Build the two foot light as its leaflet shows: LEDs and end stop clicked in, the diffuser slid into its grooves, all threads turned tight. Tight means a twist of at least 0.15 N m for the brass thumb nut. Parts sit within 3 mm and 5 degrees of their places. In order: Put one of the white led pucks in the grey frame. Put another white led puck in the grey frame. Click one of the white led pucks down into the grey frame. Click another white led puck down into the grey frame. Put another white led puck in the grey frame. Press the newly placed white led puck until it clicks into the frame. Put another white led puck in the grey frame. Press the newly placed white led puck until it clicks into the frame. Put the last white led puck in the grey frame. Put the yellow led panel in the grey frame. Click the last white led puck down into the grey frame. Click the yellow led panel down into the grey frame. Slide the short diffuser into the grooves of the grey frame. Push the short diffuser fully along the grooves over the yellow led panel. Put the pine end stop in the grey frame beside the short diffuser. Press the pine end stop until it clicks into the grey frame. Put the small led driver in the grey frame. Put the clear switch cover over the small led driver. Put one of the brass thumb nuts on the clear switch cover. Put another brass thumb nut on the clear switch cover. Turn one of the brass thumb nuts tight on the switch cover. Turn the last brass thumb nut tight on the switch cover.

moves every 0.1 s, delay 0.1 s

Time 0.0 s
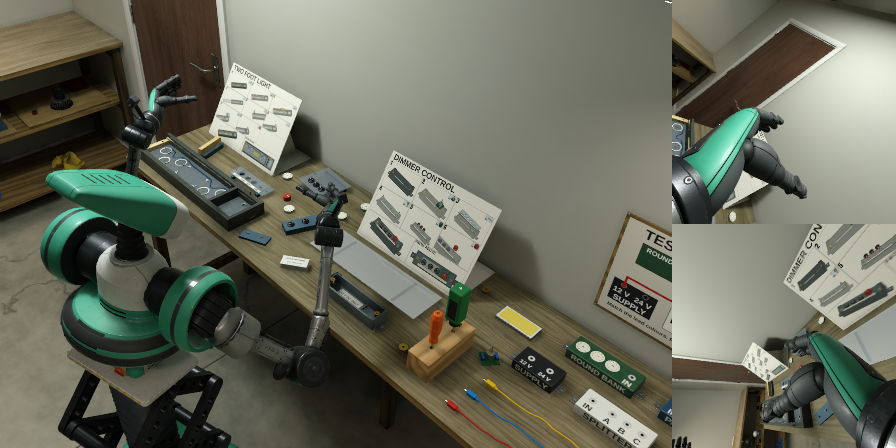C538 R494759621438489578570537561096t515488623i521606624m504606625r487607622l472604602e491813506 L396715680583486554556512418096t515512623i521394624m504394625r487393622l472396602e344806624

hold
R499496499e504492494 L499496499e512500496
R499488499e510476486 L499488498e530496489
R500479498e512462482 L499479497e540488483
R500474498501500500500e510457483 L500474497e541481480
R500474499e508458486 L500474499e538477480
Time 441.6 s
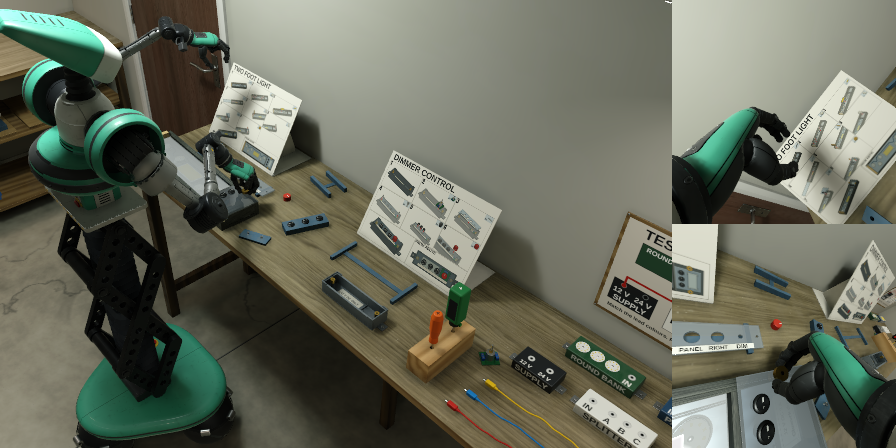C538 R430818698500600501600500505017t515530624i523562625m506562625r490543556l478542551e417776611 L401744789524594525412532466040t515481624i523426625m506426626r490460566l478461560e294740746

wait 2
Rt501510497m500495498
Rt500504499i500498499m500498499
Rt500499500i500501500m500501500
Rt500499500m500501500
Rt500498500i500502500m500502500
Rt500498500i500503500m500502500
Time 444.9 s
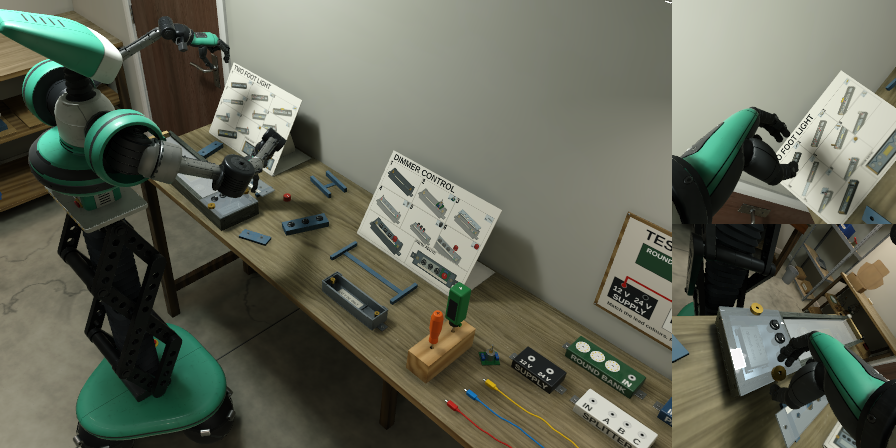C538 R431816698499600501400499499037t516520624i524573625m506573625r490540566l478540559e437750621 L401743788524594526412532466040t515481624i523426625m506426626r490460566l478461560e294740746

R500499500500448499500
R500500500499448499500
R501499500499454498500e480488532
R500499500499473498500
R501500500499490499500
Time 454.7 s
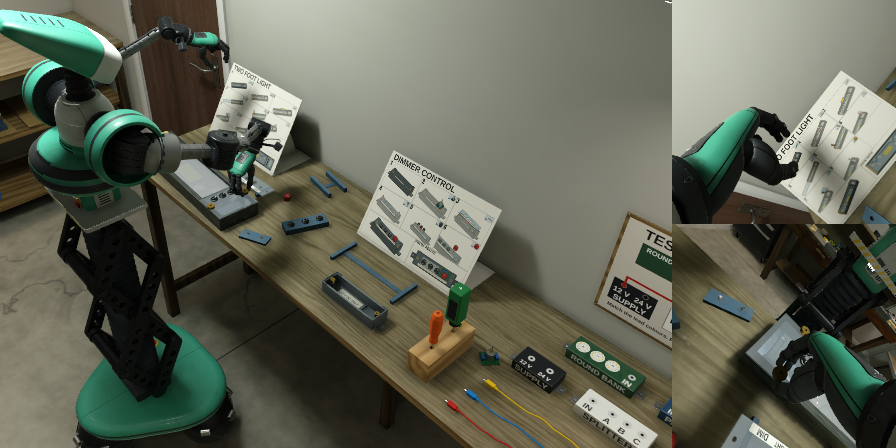C538 R430818697500600500436500423020t515529625i524564625m507564625r490540566l479539560e425744644 L400743788524594526412532466040t515481624i523426625m506426626r490460566l478461560e294740746

R501500499500543500500t501511497i499497499m499493498r500500497l501501498
R500500499500545500500t501513496i499495498m499493498
R500499499501546500500t502513496i499494498m500493498r500500497l501500497e522509457
R500499499501546501500r500500497l500500497
R500499499501545501500
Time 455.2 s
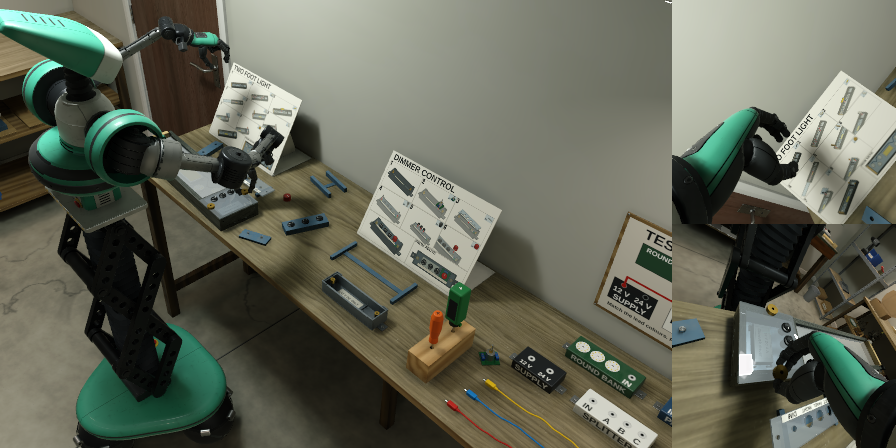C538 R430818697501600500400501493017t514531624i523564625m506563625r490540563l479539557e434748628 L401743788524594525412532466040t515481624i523426625m506426626r490460566l478461560e294740746

R500499499501545500500m499493497r500500497l500500498
R499499499500545500500l500501498e511504452
R499499499500546500500r500500497l501501498
R499499499501546500500
R499499499501545500500r499501498l500501498
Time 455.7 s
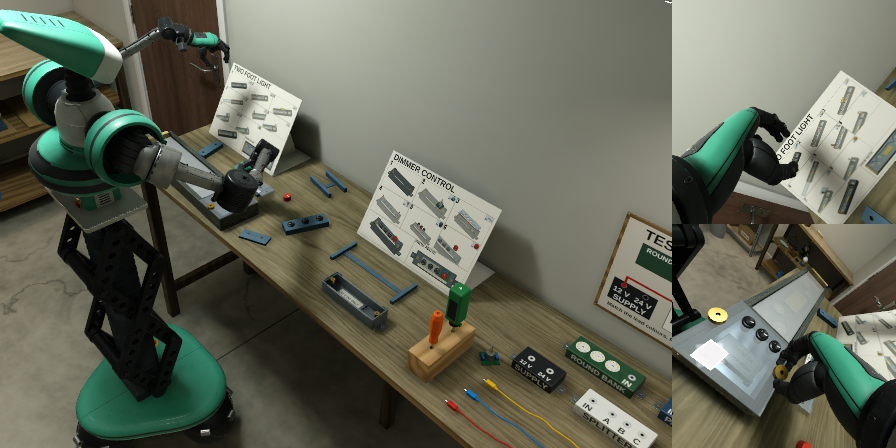C538 R430818697500600499428501569017t514531624i523564625m506562625r491540558l479540553e441751604 L401744788524594525412532466040t515481624i523426625m506426626r490460566l478461560e294740746

R498499499501544500500
R498499499501543500500e494508477
R498499499500543500500r500501499l500501499
R498500500500545500500
R498499500501546499500
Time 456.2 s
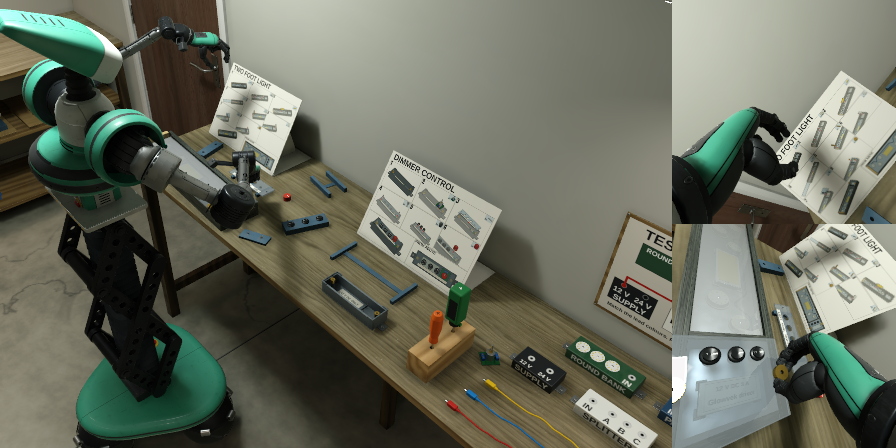C538 R430818697499600499501501600017t514531624i523564625m506563625r490542556l478542551e440754590 L401743789524594525412532466040t515481624i523426625m506426626r490460566l478461560e294740746

R498499500501546499500t503512497r500502499
R498499501500545499500
R498499501500545499500
R499499501500546499500
R499499501499546499500e477520535
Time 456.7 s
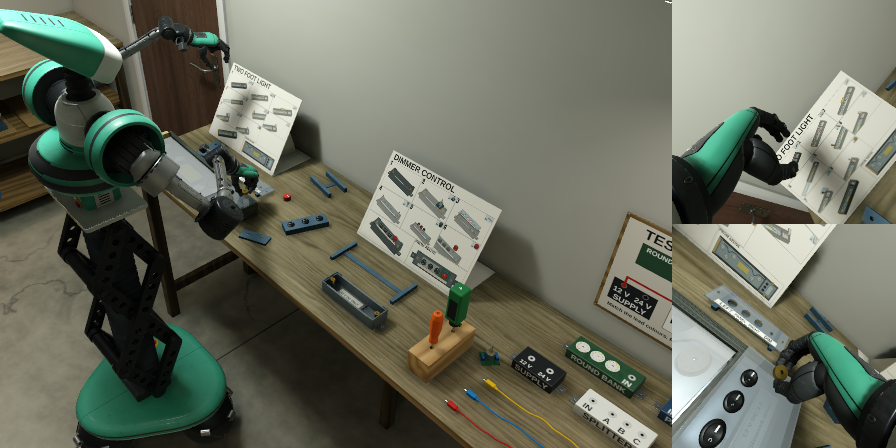C538 R430818697499600501575500567017t514531624i523564625m506562625r490543555l478542551e430767594 L401743788524594526412532466040t515481624i523426625m506426626r490460566l478461560e294740746

R499499501499546499500
R499499502499544499500
R499499501499529499500
hold
hold
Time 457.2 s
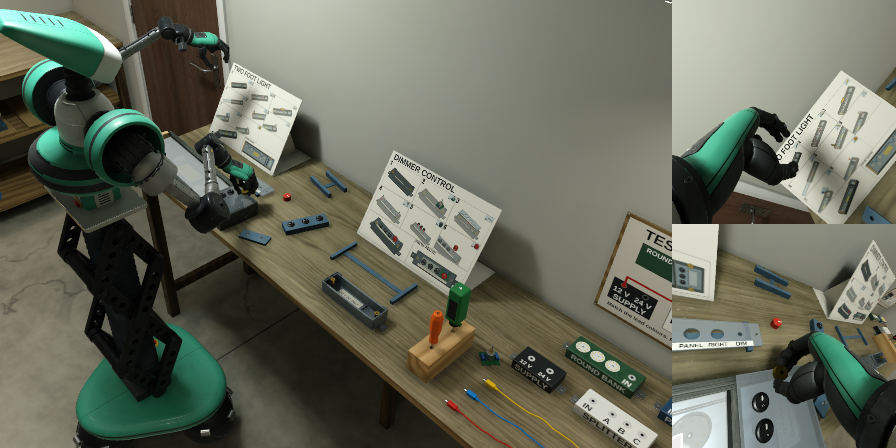C538 R430818697500600500600500505017t514531624i523564625m506562625r490543555l478542551e418775610 L400743789524594526412532466040t515481624i523426625m506426626r490460566l478461560e294740746

R499499501500500500500t503510497i500496499m500494497
Rt501504499i500498500m500498499
Rt500499500i500501500m500501500
Rm500501500
Rt500498500i500502500m500501500
R500500500t500498500i500502500m500502500
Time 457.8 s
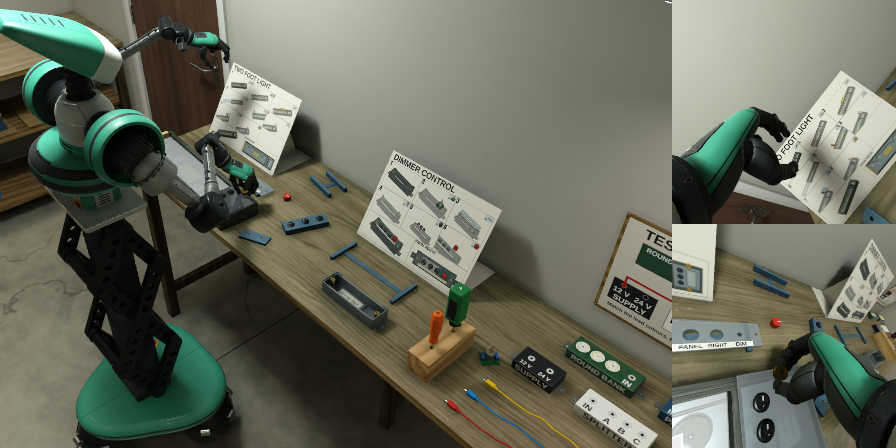C538 R429818697500600500600500505020t513530624i524565625m506564625r490543555l478542551e418775611 L400743788524594526412532466040t515481624i523426625m506426626r490460566l478461560e294740746

Rt500494500i500505500m500506500r500499501l500500501
Rt501493500i500507500m500509499r500498504l500498503
Rt501494500i500505500m501506500l501497504
Rr500498506l500499503
Rr500500504l500500502
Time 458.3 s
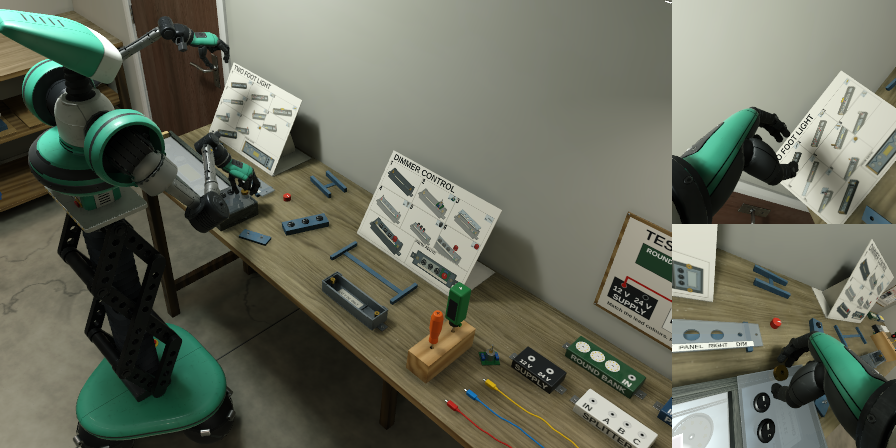C538 R429818697500600500600500505035t514522624i524572625m506573625r490541559l478540554e418775611 L400743788524594526412532466040t515481624i523426625m506426626r490460566l478461560e294740746

R500497500500493500500t501499500r500500504l500500502
R500494501500484500500r500500502
R501495501500470500500r500500502l500500502e520489477
R501498500500457500500r500500502e527484466
R501499499500451500500l500500502
